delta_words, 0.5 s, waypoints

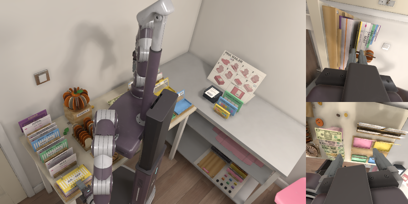R 38 1062 1366, 0 100 0, 44 0 90, 94. L -237 1347 628, -69 20 70, -14 -98 15, 12. Base. Camera 1434, 9 71 70, 99 -13 0

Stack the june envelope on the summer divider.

R right 0 L left 92 up 111 away 54 tipnear 16 ccw 10 tipleft 1 B500500500
